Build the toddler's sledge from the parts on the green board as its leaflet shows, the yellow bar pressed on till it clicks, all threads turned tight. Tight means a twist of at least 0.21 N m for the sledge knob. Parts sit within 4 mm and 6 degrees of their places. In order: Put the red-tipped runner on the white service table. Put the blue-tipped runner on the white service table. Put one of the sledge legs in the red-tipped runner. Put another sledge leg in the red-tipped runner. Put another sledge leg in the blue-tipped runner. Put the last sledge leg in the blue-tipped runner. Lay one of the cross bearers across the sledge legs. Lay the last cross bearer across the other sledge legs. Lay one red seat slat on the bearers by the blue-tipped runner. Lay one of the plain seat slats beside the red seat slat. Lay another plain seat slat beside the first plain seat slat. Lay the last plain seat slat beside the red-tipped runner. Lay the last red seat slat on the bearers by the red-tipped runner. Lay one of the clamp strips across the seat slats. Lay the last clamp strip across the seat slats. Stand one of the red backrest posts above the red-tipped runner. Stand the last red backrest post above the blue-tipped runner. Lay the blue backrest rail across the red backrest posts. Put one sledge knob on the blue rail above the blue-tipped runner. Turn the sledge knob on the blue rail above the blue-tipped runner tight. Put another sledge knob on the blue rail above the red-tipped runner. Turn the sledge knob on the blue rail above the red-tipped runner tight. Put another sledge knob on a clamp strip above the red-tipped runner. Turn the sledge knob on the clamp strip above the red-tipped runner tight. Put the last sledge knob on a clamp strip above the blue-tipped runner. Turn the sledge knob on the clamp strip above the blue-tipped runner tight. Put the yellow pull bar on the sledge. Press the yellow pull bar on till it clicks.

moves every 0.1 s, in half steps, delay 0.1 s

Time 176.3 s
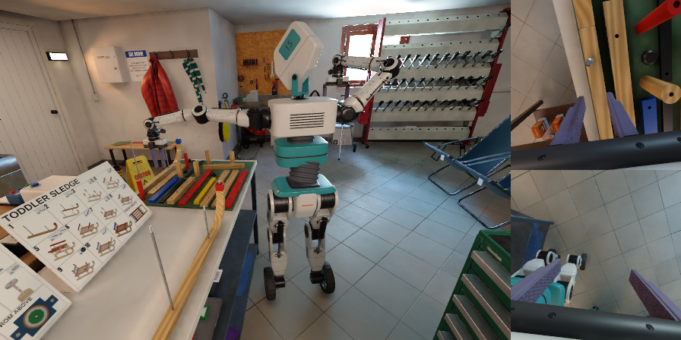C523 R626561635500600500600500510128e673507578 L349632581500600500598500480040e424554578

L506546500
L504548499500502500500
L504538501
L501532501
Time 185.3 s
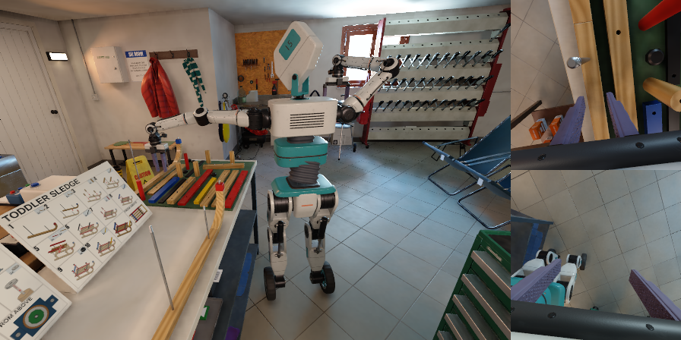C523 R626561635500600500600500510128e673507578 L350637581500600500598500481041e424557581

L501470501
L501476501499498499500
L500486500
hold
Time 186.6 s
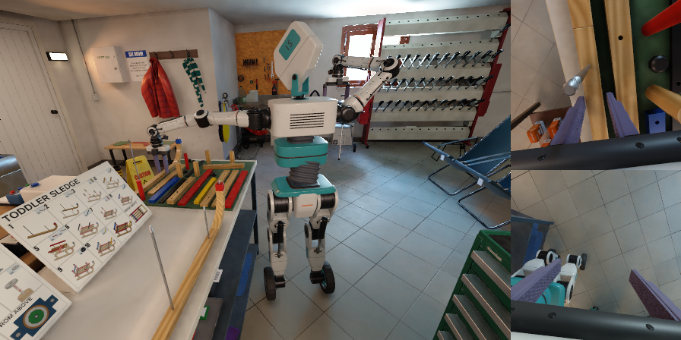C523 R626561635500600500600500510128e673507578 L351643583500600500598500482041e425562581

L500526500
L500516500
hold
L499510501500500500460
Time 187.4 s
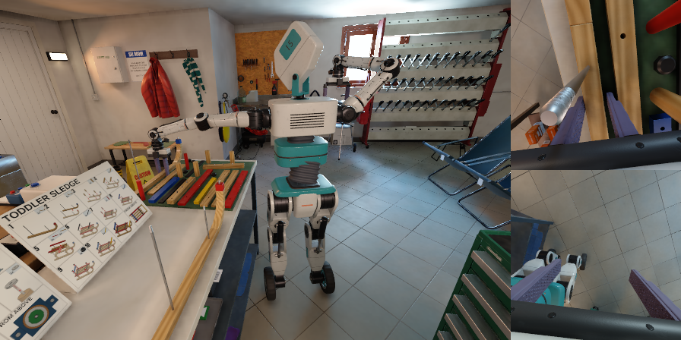C523 R626561635500600500600500510128e673507578 L351647583500600500598500482031e424565580

hold
hold
hold
L499502501
hold
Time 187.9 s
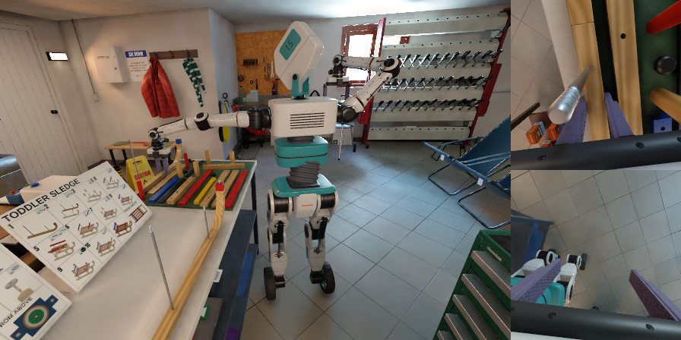C523 R626561635500600500600500510128e673507578 L351647583500600500598500482032e424565580

hold
L500502500
L500500500
hold
hold
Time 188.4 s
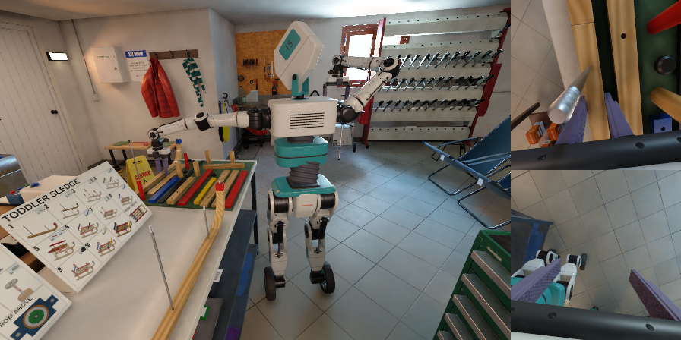C523 R626561635500600500600500510128e673507578 L351647583500600500598500482032e424564580

hold
L500500500500500500510
L500500500500500500509
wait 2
L500498500
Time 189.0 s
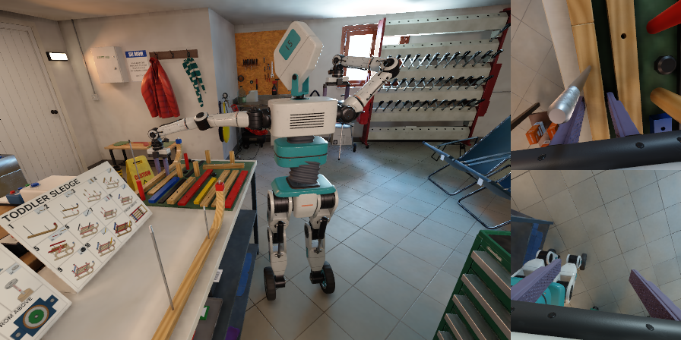C523 R626561635500600500600500510128e673507578 L351647583500600500598500482042e424564580

L500484500
L500468500
L500460500
L500464500
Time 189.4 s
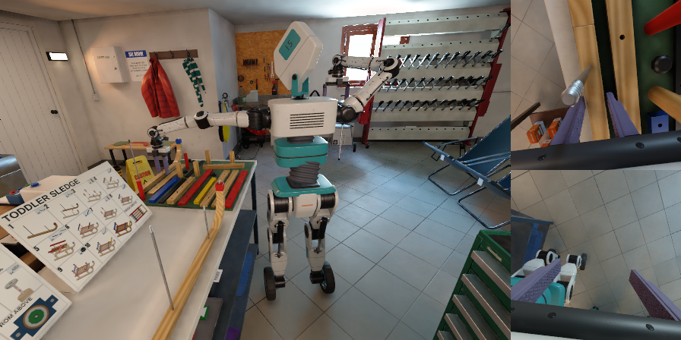C523 R626561635500600500600500510128e673507578 L351644583500600500598500482041e425562581

L500480500
L501494499
hold
hold
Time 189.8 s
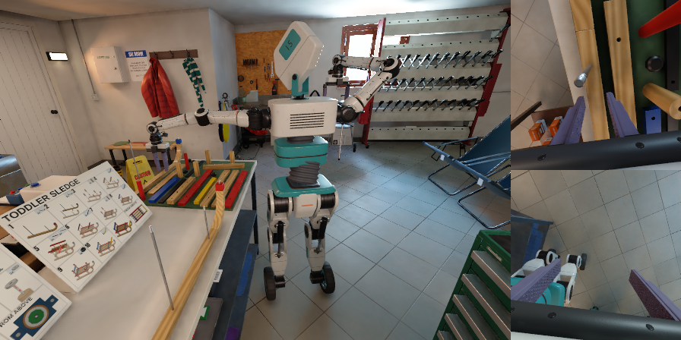C523 R626561635500600500600500510128e673507578 L351638583500600500598500482041e425559583

L499488501
L499474501
L500470500500498500500
L500474500
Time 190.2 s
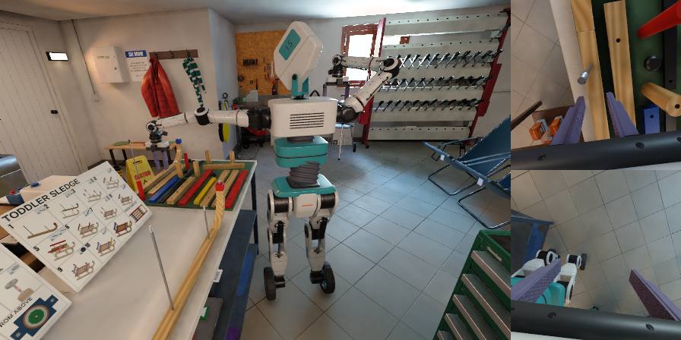C523 R626561635500600500600500510128e673507578 L351636583500600500598500482041e425557583

L500486500
hold
hold
L503524500
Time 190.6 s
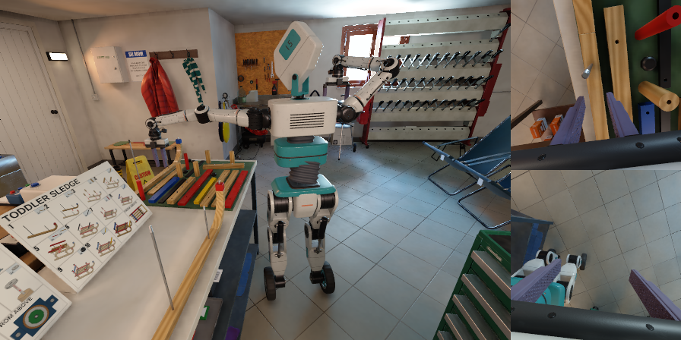C523 R626561635500600500600500510128e673507578 L351632583500600500598500483041e425555583

L503546500
L500546500
L500538500
L501532501
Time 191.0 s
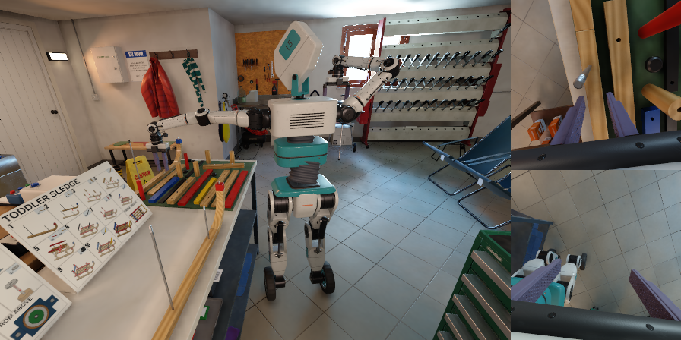C523 R626561635500600500600500510128e673507578 L351641583500600500598500482041e425561583

L500530500
L500528500
L500526500
L500516500
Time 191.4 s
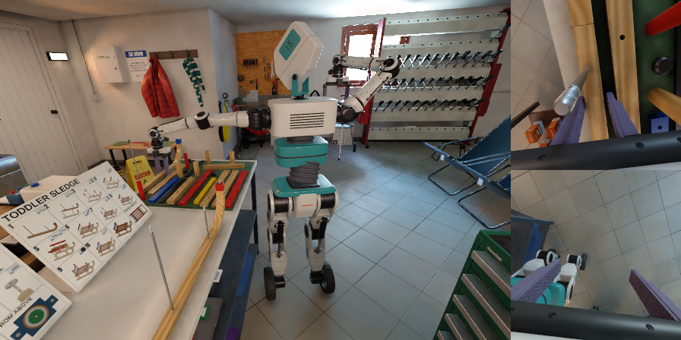C523 R626561635500600500600500510128e673507578 L351647583500600500598500483041e425564582

hold
L500510500500500500460
hold
hold
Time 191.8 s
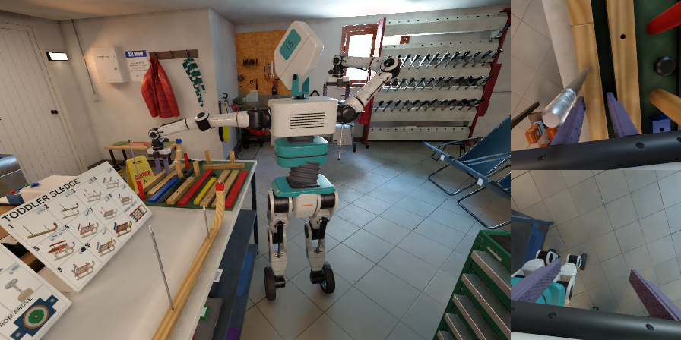C523 R626561635500600500600500510128e673507578 L351647584500600500598500483040e425565582

hold
L500510500
hold
hold
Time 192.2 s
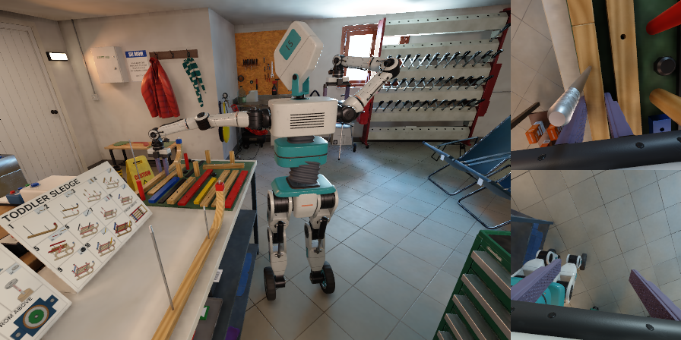C523 R626561635500600500600500510128e673507578 L351647584500600500598500482032e425565582

hold
L497502500
hold
hold
hold
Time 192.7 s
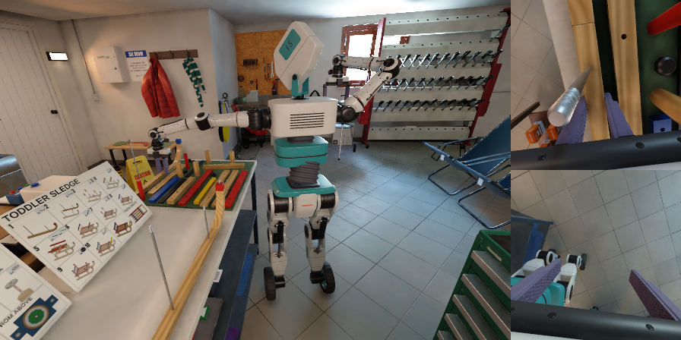C523 R626561635500600500600500510128e673507578 L351647584500600500598500483032e425565582

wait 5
L500500500500500500510
L500500500500500500509
hold
hold
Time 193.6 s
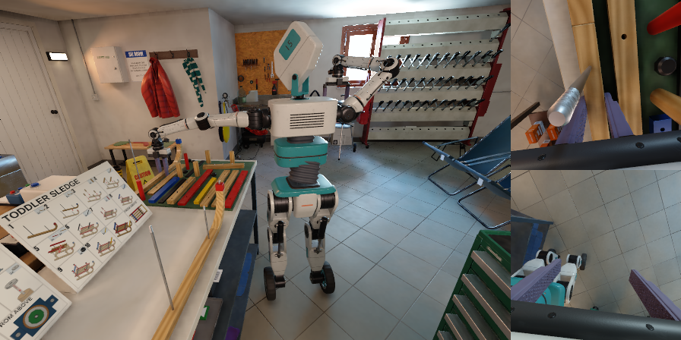C523 R626561635500600500600500510128e673507578 L351647584500600500598500483032e425565582

hold
hold
L500492500
L501478499
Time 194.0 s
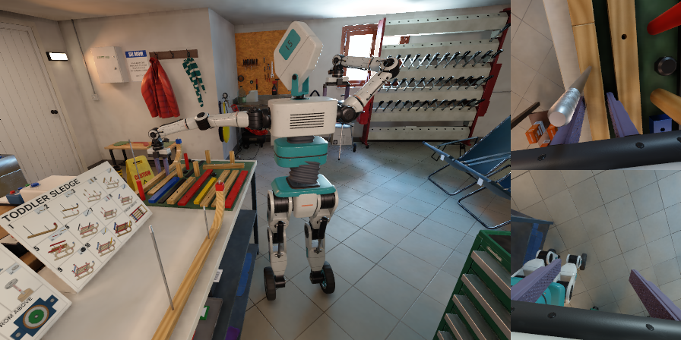C523 R626561635500600500600500510128e673507578 L351647583500600500598500483041e425564582

L503466500
L501460501
L500468500
L500486500
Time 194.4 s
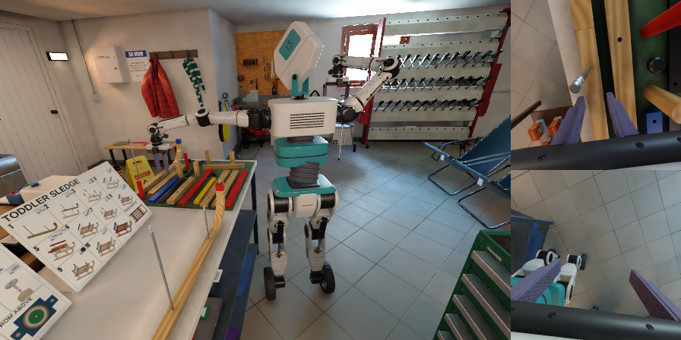C523 R626561635500600500600500510128e673507578 L351639584500600500598500483041e426560584

L500498500
hold
L500500500
L500492500
L500480500
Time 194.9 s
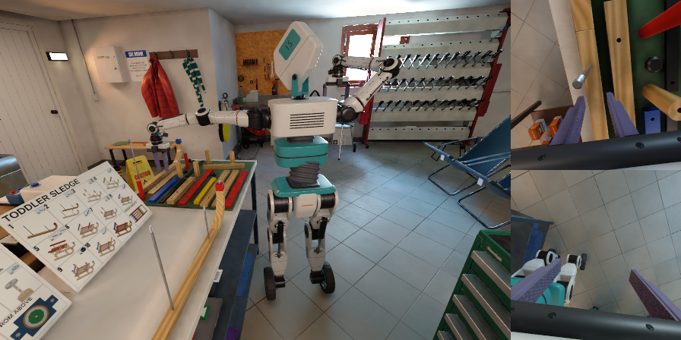C523 R626561635500600500600500510128e673507578 L351639583500600500598500483041e426559584

L500472500499502499500
L500472500
L500480500500500500500
hold
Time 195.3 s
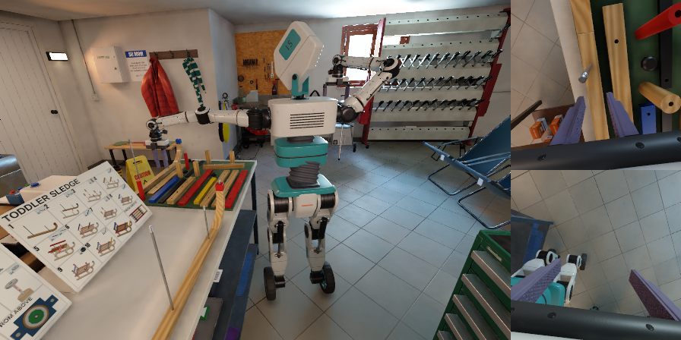C523 R626561635500600500600500510128e673507578 L351633583500600499598500482041e426557584

L500498500
hold
hold
L501524499
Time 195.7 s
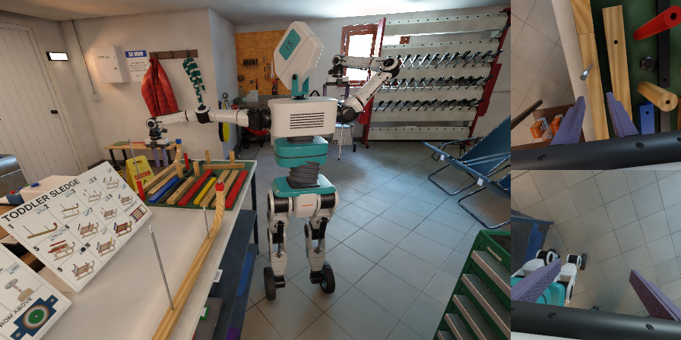C523 R626561635500600500600500510128e673507578 L351632583500600500598500482041e426556585

L503546500
L500546500
L499538501
L500532500
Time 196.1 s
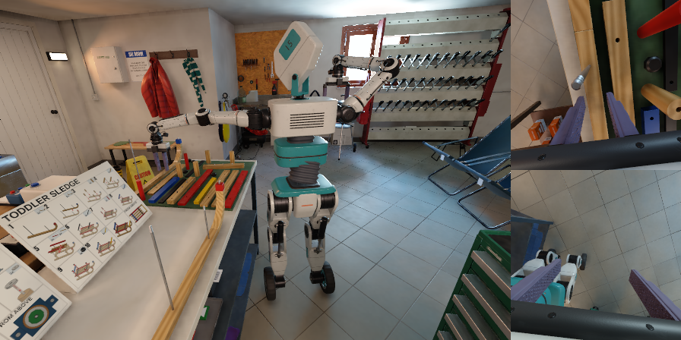C523 R626561635500600500600500510128e673507578 L352639584500600500598500482041e426560584

L500530500
L500528500
L500526500
L500516500
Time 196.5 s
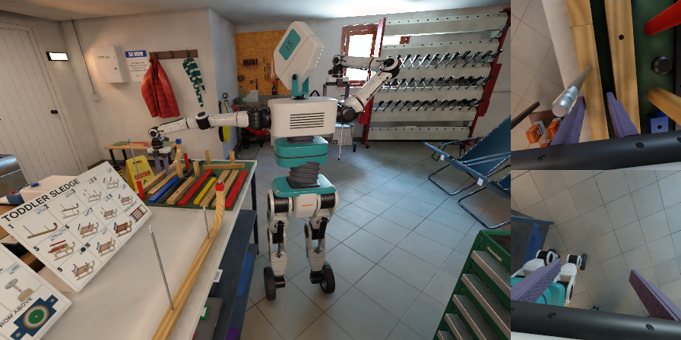C523 R626561635500600500600500510128e673507578 L352646583500600500598500482041e425565583

L500510500500498500460
hold
hold
L500510500500500500500
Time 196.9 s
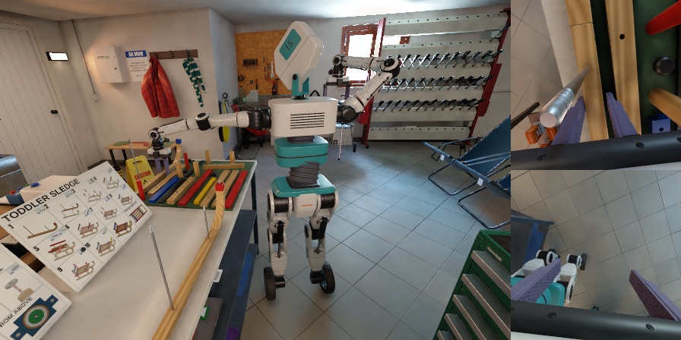C523 R626561635500600500600500510128e673507578 L352647583500600500598500482031e425566582

hold
hold
L497502500
hold
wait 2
